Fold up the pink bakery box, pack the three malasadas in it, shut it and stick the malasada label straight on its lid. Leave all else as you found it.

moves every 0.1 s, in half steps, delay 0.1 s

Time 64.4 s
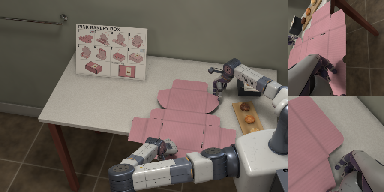C546 R575876607488589456481541589034t515513625i515581626m507544575r490540566l479539560e639817543 L502883516475593525412488455034t515487624i515420625m506456575r490460566l479461560e461795431

R492500466496500499500
hold
R500502497
hold
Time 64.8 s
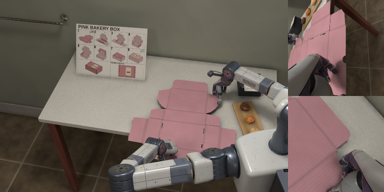C546 R574876601488588454482543588034t515513625i515581626m507544575r490540566l479539560e644819543 L502883516475593525412488455034t515487624i515420625m506456575r490460566l479461560e461795431

hold
hold
L506468506t500497500i500502500m500500499
L512440519503504500500t501488499i501511499m500500498r500500498l500500498
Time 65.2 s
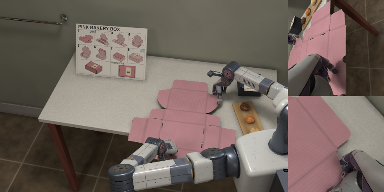C546 R574876601488588454481544588034t515513625i515581626m507544575r490540566l479539560e644819543 L502882516475593525412488455034t515487624i515420625m506456575r490460566l479461560e461795431

L519450546514516500500t501478496i502521496m500500497r500500497l501500497
L523482570525530498500t500501500i500499500m500500501r499500500l501500500
L526502584534540495500t499509501r500500501l500500501
L527506585538544496500
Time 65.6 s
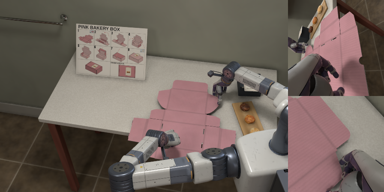C546 R574876601488588454481544588034t515513625i515581626m507544575r490540566l479539560e644819543 L507874527480590540406494467018t516476623i516429624m506457574r490460565l479461559e461796434

L526510575533538499500
L519516557517522506500
L511526534506508509500
L505530517
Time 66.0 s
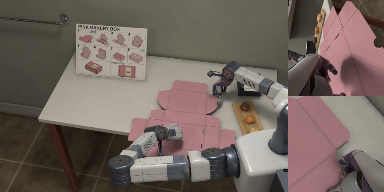C546 R574876601489588454481544588034t515513625i515581626m507544575r490540566l479539560e644819543 L512876542490581558401497488029t515484624i515423625m506456575r490460566l478461559e460803446

R500496500 L501530504
R500486500500502503500 L497522500
R500466497499502504500i500499500 L497520497
R497440494499502504500 Li501499501
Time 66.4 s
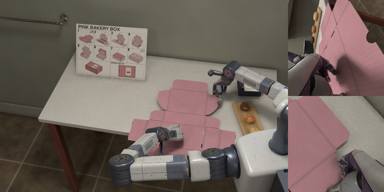C546 R574874600487588454482543588034t515513625i515581626m507544575r490540566l479539560e644819543 L512880543490580559401496488029t515484624i514423625m506456575r490460566l478461559e460805449

R493412482501502504500
R489388463i500498500
R485380439504500501500e539452512 Li502497501
R480386422504498501500e537450509
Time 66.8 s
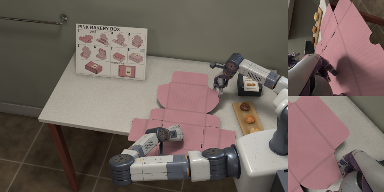C546 R573854594484588455482542589034t515513625i515582626m507544575r490540566l479539560e651813545 L513880543491580560401497488029t515484624i514425625m506457575r490460566l478461559e460805449

R479406409506498500500 Li503496501
R473426398507500502500i500497500 Li503495502
R470442386507500502500
R471460378507498502500i501496500 Li503494502
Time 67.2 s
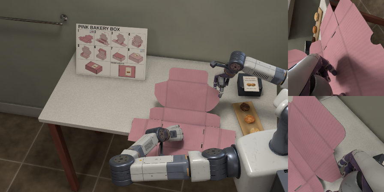C546 R568836574483591461482536591034t515513625i514582626m507544575r490540566l479539560e658805546 L513880543491580560401498488029t515484624i514425625m506457575r490460566l478461559e460805449

R468474372507498502500e493484501 Li504494501
R468492372507498502500 Le500502508
R468512372507498502500i501496499 Li504494501
R469530374507498502500 Li504493501
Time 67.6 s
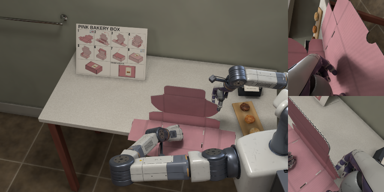C546 R562831548482593467481530594034t515513625i515580626m507544575r490540566l479539560e657802546 L512880544491580560401497488029t515484624i515424625m506456575r490460566l478461559e460805449

R475538394504500501500
R483528433501500501500i500499500
R491516470
hold
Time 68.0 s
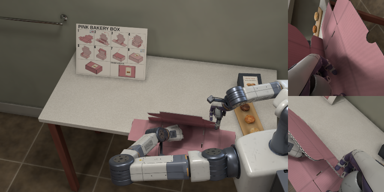C546 R558837529481594471480526595033t515513625i515579625m507544575r490540566l479539560e649805546 L512880544491580560401497488029t515484624i515423625m506456575r490460566l478461559e460805449

R503496520
R509480558496500499500i500500501 Li503493501
R518468599493500498500
R526468630492500497500
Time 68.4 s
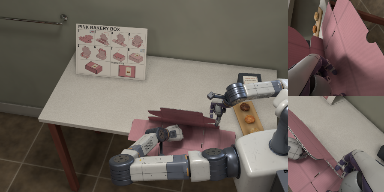C546 R559835535482593469480528594033t515513625i515579625m507544575r490540566l479539560e651804546 L512880544491580560401497488030t515484624i515423625m506456575r490460566l478461559e460805449

R532482645490500498500
R529502645489500497500i501500500 Li503492501
R528524638489500497500
R525538626490500498500e500506500
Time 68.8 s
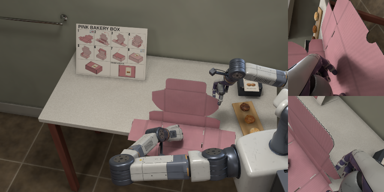C546 R566832563484591462481535592033t515513625i515580626m507544575r490540566l479539560e658803546 L512880544490580560401497488029t515484624i515423625m506456575r490460566l478461559e460805449

R525556621490500498500i499501500 Li504492500
R522576612493500498500
R516576588493500498500
R508548545
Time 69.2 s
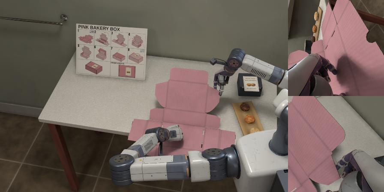C546 R571844587485588455481542589034t515513625i515580626m507544575r490540566l479539560e655806546 L512880544490580560401497488030t515484624i515422625m506456575r490460566l478461559e460805449

R500516514 Li503492502
hold
hold
hold
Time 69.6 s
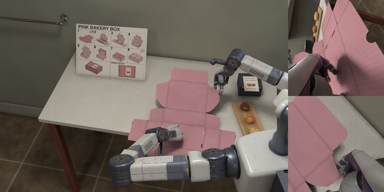C546 R572847590485588454481543588034t515513625i515580626m507544575r490540566l479539560e653808546 L512880544490580560401497488030t515484624i515423626m506456575r490460566l478461559e460805449

hold
R497504506
hold
R497504506
hold
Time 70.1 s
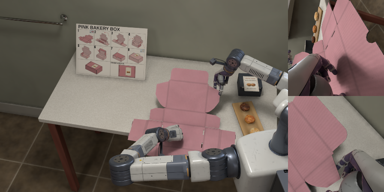C546 R572847590485588455481542589034t515513625i515580626m507544575r490540566l479539560e653808546 L512880544491580560401497488030t515484624i515423626m506456575r490460566l478461559e460805449

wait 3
Li503491500
hold
Re499500499 Le501516501
hold
Le503518497
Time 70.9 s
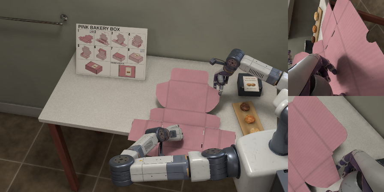C546 R572847591485588455481542589034t515513625i515580626m507544575r490540566l479539560e653808546 L512880544490580560401497488030t515484624i515422625m506456575r490460566l478461559e460805449

Li503492501
Le503520497
hold
Li503492502e503522497
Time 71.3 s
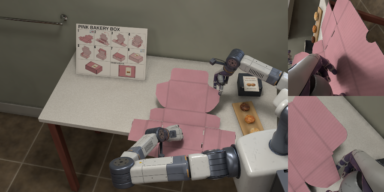C546 R572847590485588455481542589034t515513625i515580626m507544575r490540566l479539560e653808546 L512880544490580560401497488030t515484624i515422625m506456575r490460566l478461559e460808448

hold
Le504524499
Le504526496
Le506532494
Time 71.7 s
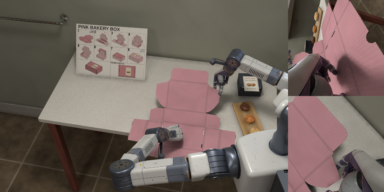C546 R572847590485588455481542589034t515513625i515580626m507544575r490540566l479539560e653808546 L512880544491580560401497488030t515484624i515423626m506456575r490460566l478461559e460810446

Le506534492
Le509540492
Li503491500e510544490
Le513550487
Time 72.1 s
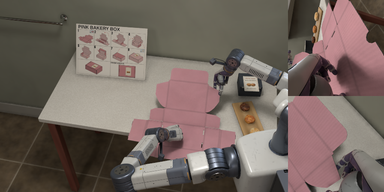C546 R572847590485588455481542589034t515513625i515580626m507544575r490540566l479539560e653808546 L512880544491580560401498488029t515484624i515423626m506456575r490460566l478461559e461815444

Le517558486
Le520564483
Li503491501e526572483
Le533578485
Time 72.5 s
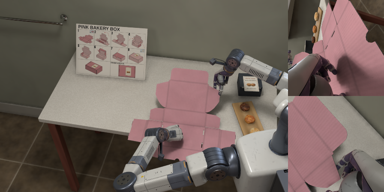C546 R572847590485588455481542589034t515513625i515580626m507544575r490540566l479539560e653808546 L512880544491580560401498488030t515484624i515422625m506456575r490460566l478461559e464824441

Le538580488
R504506504503498500500 L501514499t500502500i503489500e538576491
R538516516510490502500t501509499i501491499m500500499r500500499l500500499 L500496494i504489500e521540493
R569522522518478504500t500503500i500497500r500500501l500499500 L500476489t500502500i504489500e500498494
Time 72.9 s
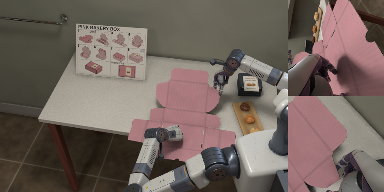C546 R572848591485589456480541589033t515514625i515580626m507544575r490540566l479539560e653808546 L512880543491580559401498488032t515485624i515419625m506456575r490460566l478461559e471839437

R571504492523470503500t500513498i501487498m500500498r500500499l500500499 L499468482497498503500e490478487
R545476445523466500500t500498500i500503500m499500500r500500501l501500500 L498472475499494499500i498505500e495482474
R520452400524464496500t500496500i500504500m500500501 L495488457496484487500i496508500
R505442378523462495500m500500501e558476491 L495496446495470477500i497508500
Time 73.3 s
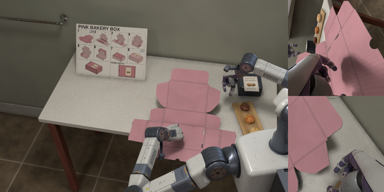C546 R585847587493594468460526588023t515521624i515574625m506544573r490540566l479539559e670811544 L512875539490581558401498485036t515487624i517414625m506456575r490460566l478461559e470838434

R495454380520464495500e534476495 L497498439493456465500
R484476395516468496500e513484499 L497494436492448457500
R456500417513470496500 L490492440489442452500
R420516435511472497500 L484488449489442449500
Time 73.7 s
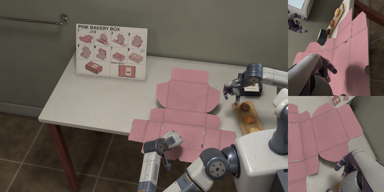C546 R583839564502598482440515579029t515516624i515577625m506544574r490540566l479539559e678807543 L511874526495586550414522454034t515487624i515420625m506456575r490460566l478461559e479843416

R385532450510472499500 L476486461492444449500
R366542460510474499500 L475486471494452453500
R362550467510476499500 L478486480496464462500
R370554476510478502500e387518493 L483494488499478470500
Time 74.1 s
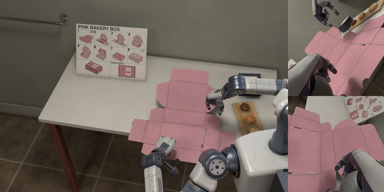C546 R559846554506599491426511566029t515516624i515577625m506544574r490540566l479539559e660810546 L507871518508589545449543425034t515487624i515420625m506456575r490460566l478461559e495849400

R397558486508480503500e415522488 L489516494503488477500
R427566493506482503500e445530487 L493538498504494482500
R460590499504484504500e478550486 L496554501504498485500
R483614503503486506500e497560486 L497556503504500487500
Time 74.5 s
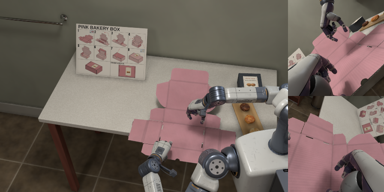C546 R540859551506600496417507556029t515516624i515577625m506544574r490540566l479539559e641814544 L505875517518586548463551423034t515487624i515420625m506456575r490460566l478461559e502852397

R496610504503490506500e509558486 L500540508
R500588503 L503522517501500499500
R501560501 L505508526
R500536500 L505500528
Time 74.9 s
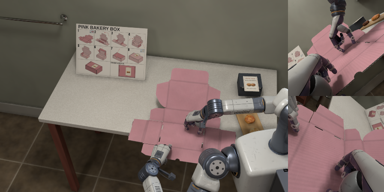C546 R538879552504600498414505550029t515516624i515577625m506544574r490540566l479539559e641825541 L505882519522584550465554424034t515487624i515420625m506456575r490460566l478461559e506857400

R503524500 L505480523496502501500
Ri500503501 L503462514491502503500
L503452514486504505500
L505452520483508508500t500496500
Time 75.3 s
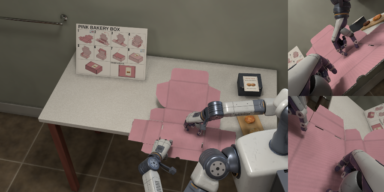C546 R538880552501600499414502550028t515516624i515575625m506544574r490540566l479539559e641827540 L506878523521586546464551422037t515490624i515420625m506456575r490460566l478461559e500856403

Ri501505501 L508450534480510511500t500495500
L512452547476510512500t500493500
Ri501506502 L516460560474510514500t500492500
L517472567476510512500t500491500
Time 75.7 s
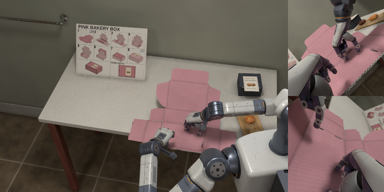C546 R538880552501600500414501551028t515516624i515575625m506544574r490540566l479539559e642827540 L508868529517594531455535418038t515491624i515420625m506456575r490460566l478461559e484847413

L517486570480508511500t500491500
Ri501507501 L515498570486506508500t500490500
Ri501508501 L510510565493504504500t500489499
L508518554t500488499
